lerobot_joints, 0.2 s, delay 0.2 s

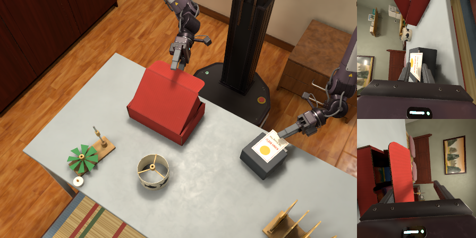R joints 35 28 -113 87 68 -26 -39, 475 -24 196, 93 32 -20, 21 0 98, 91. L joints -1 53 -52 54 23 47 -28, 435 401 88, 78 -54 -33, -33 10 -94, 30. Torso joints 927. Base. Camera 1103 429 1205, -41 -29 -87, -55 83 -2
{"right_j1.pos": 35.2, "right_j2.pos": 28.4, "right_j3.pos": -112.8, "right_j4.pos": 87.0, "right_j5.pos": 67.9, "right_j6.pos": -26.0, "right_j7.pos": -39.2, "right_grip.pos": 83, "left_j1.pos": -0.6, "left_j2.pos": 52.8, "left_j3.pos": -52.1, "left_j4.pos": 54.3, "left_j5.pos": 23.0, "left_j6.pos": 47.4, "left_j7.pos": -28.2, "left_grip.pos": 27, "t1.pos": 927.3, "forward.pos": 0.0, "left.pos": 0.0, "turn_left.pos": 0.0}

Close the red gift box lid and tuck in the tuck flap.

{"right_j1.pos": 38.4, "right_j2.pos": 31.0, "right_j3.pos": -111.2, "right_j4.pos": 93.0, "right_j5.pos": 65.5, "right_j6.pos": -28.5, "right_j7.pos": -41.1, "right_grip.pos": 83, "left_j1.pos": -0.7, "left_j2.pos": 52.9, "left_j3.pos": -52.1, "left_j4.pos": 54.4, "left_j5.pos": 23.0, "left_j6.pos": 47.3, "left_j7.pos": -28.2, "left_grip.pos": 27, "t1.pos": 927.3, "forward.pos": -0.1, "left.pos": -0.1, "turn_left.pos": 0.0}
